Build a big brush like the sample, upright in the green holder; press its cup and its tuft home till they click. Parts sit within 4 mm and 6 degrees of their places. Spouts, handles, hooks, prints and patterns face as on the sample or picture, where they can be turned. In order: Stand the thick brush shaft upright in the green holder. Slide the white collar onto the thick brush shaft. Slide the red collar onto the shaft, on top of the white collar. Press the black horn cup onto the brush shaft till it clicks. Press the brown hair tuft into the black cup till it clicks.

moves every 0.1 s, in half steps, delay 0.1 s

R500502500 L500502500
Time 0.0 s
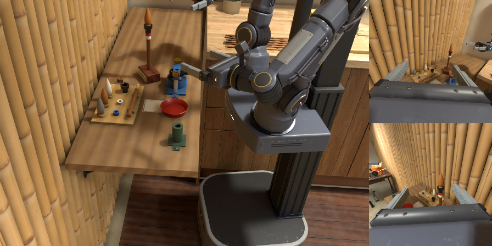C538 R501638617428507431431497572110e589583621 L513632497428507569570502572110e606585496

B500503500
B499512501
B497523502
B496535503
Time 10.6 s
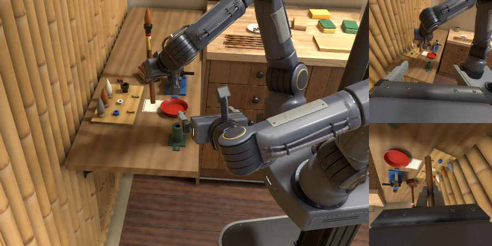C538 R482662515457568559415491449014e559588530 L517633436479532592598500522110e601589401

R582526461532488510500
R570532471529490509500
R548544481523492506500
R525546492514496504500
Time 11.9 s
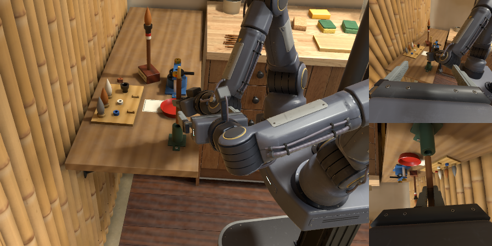C538 R500675506445545571421500439014e558591512 L517633436479532592598500522110e601589401

R501510498503500503500
R499512502503500503500
R501512504
R501512502
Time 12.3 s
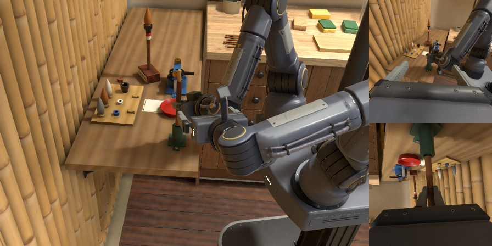C538 R500678505445542572421500439014e557593509 L517633435479532592598500522110e601589401

R501512502
R501514504
R501514504
R501512502
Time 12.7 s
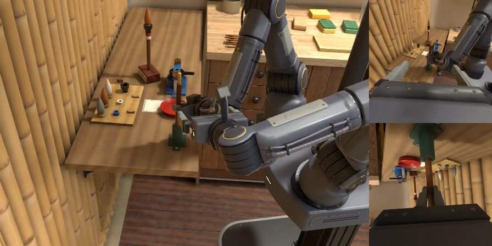C538 R500680505445542572421500439014e556594507 L517633435479532592598500522110e601589401

R501512502
R501512502
R501514504
R501514504
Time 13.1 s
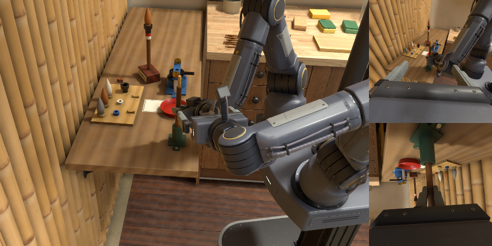C538 R500682505445542572421500439014e555595506 L517633436479532592598500522110e601589401

R501514502
R501512502
R501512502
R501512504
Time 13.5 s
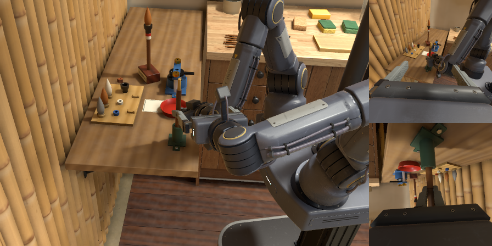C538 R500685505445542572421500439014e554596504 L517633435479532592598500522110e601589401

R501514504
R501514502
R501512502
R501512502
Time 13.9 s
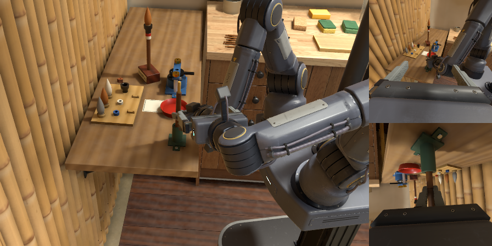C538 R500687505445542572421500439014e553597503 L517633435479532592598500522110e601589401

R501514502
R501514502
R501512502
R501512504
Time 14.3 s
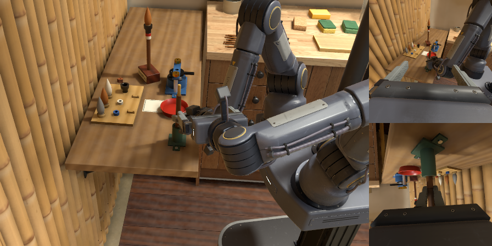C538 R500690505445542572421500439014e552599501 L517633435479532592598500522110e601589401

R501512504
R501512502
R501510502
hold
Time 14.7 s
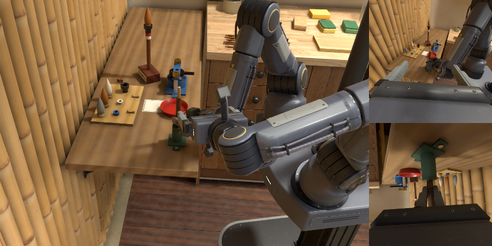C538 R500692505445542572421500439014e552600499 L517633436479532592598500522110e601589401

hold
R501504502498500499515
hold
hold
hold
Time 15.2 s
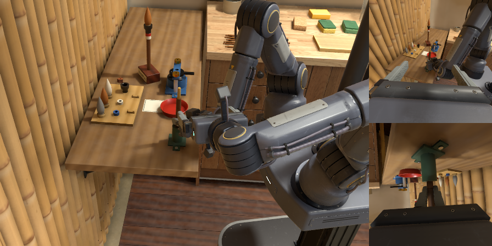C538 R500693505445542572421500439022e551600499 L517633436479532592598500522110e601589401

hold
hold
R504496501
R508490494
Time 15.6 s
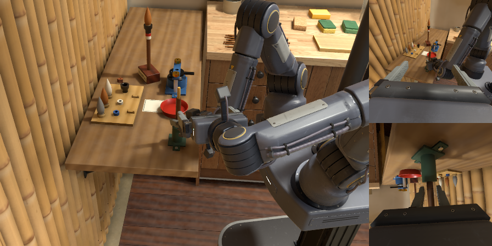C538 R500693505445543572421500439029e551600499 L517633435479532592598500522110e601589401

R517478484
R528462472
R545452479497496497500
R563452504490490491500
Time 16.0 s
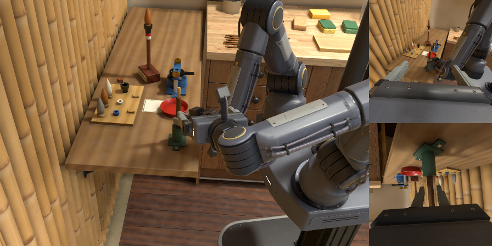C538 R503688501445543572421500439029e555597500 L517633435479532592598500522110e601589401

R567462538483484485500
R553474565480478482500
R525484581480478480500
R489486584481478478500
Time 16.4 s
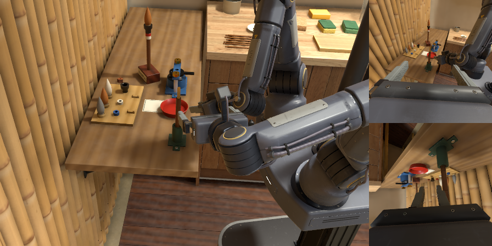C538 R517678509441558557430500428029e569584530 L517633436479532592598500522110e601589401

R458486582481478477500
R433486574483480477500
R419488566486484482500
R411490557489486485500
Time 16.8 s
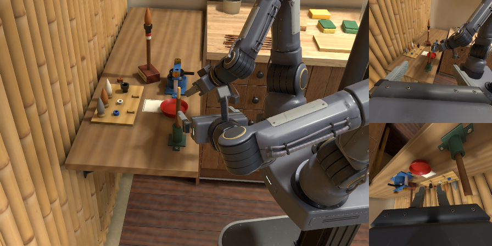C538 R508676524444572541441501419029e576584551 L517633436479532592598500522110e601589401

R406490552491486485500
R400492551491486485500
R403494547493488488500
R402494543494488490500
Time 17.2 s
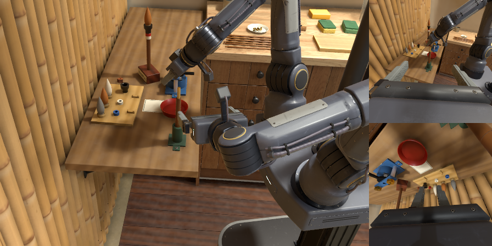C538 R485673537450582529451500413029e572586554 L517633435479532592598500522110e601589401

R401500538494490490500
R404510535494490490500
R411526533494490490500
R424544530496492493500
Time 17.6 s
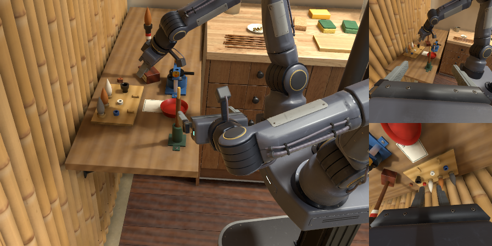C538 R464673545455587522457500410029e557590551 L517633435479532592598500522110e601589401

R438558525497496495500
R454568519499496498500
R467572514
R477570510500498500500
